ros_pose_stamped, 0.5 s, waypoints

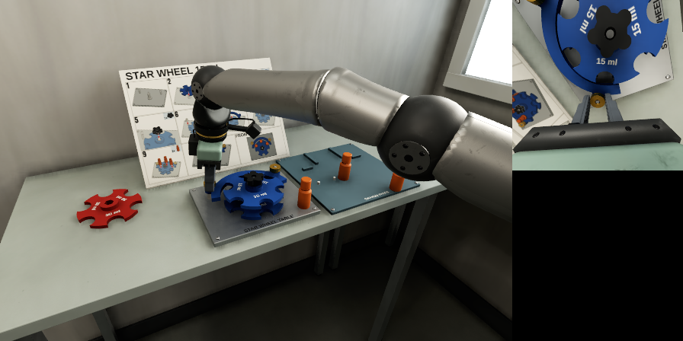R 803 53 51, 14 1 -99, -72 69 -9, 27. Base. Camera 336 399 422, 58 -63 -51, -73 -68 0
pose: {position: {x: 0.8030, y: 0.0528, z: 0.0514}, orientation: {x: -0.392, y: 0.917, z: -0.023, w: 0.066}}
gripper: {position: 0.0271}
base: {forward: 0.0000, left: 0.0000, turn_left: 0.000}

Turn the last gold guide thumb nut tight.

pose: {position: {x: 0.8041, y: 0.0520, z: 0.0514}, orientation: {x: -0.317, y: 0.946, z: -0.019, w: 0.071}}
gripper: {position: 0.0000}
base: {forward: -0.0001, left: 0.0001, turn_left: 0.000}
